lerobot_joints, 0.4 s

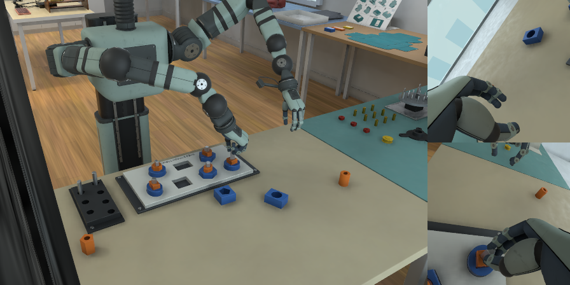R joints 103 -12 65 63 39 -27 -51, 460 181 85, -39 -2 -92, 50 84 -23, 3, tips 14 31 104, 20 49 106, 5 45 104, -9 32 51. L joints 164 52 -11 114 16 -1 -55, 472 400 126, 0 -1 -100, -100 9 0, 34, tips 13 -16 105, 20 -63 106, 5 -63 106, -8 -34 55. Torso joints 715. Base. Camera 1344 -406 698, -75 44 -49, 50 87 1
{"right_j1.pos": 102.8, "right_j2.pos": -11.6, "right_j3.pos": 65.4, "right_j4.pos": 63.1, "right_j5.pos": 38.7, "right_j6.pos": -27.4, "right_j7.pos": -50.9, "right_grip.pos": 4, "right_thumb_x.pos": 14.0, "right_thumb_y.pos": 31.1, "right_thumb_z.pos": 104.5, "right_index_x.pos": 19.9, "right_index_y.pos": 49.0, "right_index_z.pos": 105.6, "right_middle_x.pos": 5.1, "right_middle_y.pos": 45.0, "right_middle_z.pos": 104.4, "right_ring_x.pos": -8.5, "right_ring_y.pos": 32.4, "right_ring_z.pos": 51.2, "left_j1.pos": 163.7, "left_j2.pos": 52.5, "left_j3.pos": -10.6, "left_j4.pos": 114.2, "left_j5.pos": 16.4, "left_j6.pos": -1.1, "left_j7.pos": -54.5, "left_grip.pos": 42, "left_thumb_x.pos": 12.7, "left_thumb_y.pos": -16.1, "left_thumb_z.pos": 104.6, "left_index_x.pos": 19.9, "left_index_y.pos": -63.0, "left_index_z.pos": 105.6, "left_middle_x.pos": 5.4, "left_middle_y.pos": -62.7, "left_middle_z.pos": 105.5, "left_ring_x.pos": -8.1, "left_ring_y.pos": -34.3, "left_ring_z.pos": 55.1, "t1.pos": 715.4, "forward.pos": 0.0, "left.pos": 0.0, "turn_left.pos": 0.0}

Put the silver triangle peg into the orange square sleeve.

{"right_j1.pos": 100.3, "right_j2.pos": -8.5, "right_j3.pos": 69.4, "right_j4.pos": 70.8, "right_j5.pos": 42.3, "right_j6.pos": -12.5, "right_j7.pos": -37.8, "right_grip.pos": 0, "right_thumb_x.pos": 11.9, "right_thumb_y.pos": 36.0, "right_thumb_z.pos": 102.8, "right_index_x.pos": 19.0, "right_index_y.pos": 45.2, "right_index_z.pos": 104.4, "right_middle_x.pos": 5.4, "right_middle_y.pos": 45.2, "right_middle_z.pos": 104.8, "right_ring_x.pos": -8.6, "right_ring_y.pos": 32.4, "right_ring_z.pos": 51.3, "left_j1.pos": 163.9, "left_j2.pos": 52.4, "left_j3.pos": -10.6, "left_j4.pos": 114.3, "left_j5.pos": 16.5, "left_j6.pos": -1.2, "left_j7.pos": -54.4, "left_grip.pos": 43, "left_thumb_x.pos": 12.8, "left_thumb_y.pos": -15.9, "left_thumb_z.pos": 104.6, "left_index_x.pos": 19.9, "left_index_y.pos": -63.1, "left_index_z.pos": 105.6, "left_middle_x.pos": 5.4, "left_middle_y.pos": -62.6, "left_middle_z.pos": 105.5, "left_ring_x.pos": -8.1, "left_ring_y.pos": -34.3, "left_ring_z.pos": 55.2, "t1.pos": 715.1, "forward.pos": 0.0, "left.pos": 0.0, "turn_left.pos": 0.0}
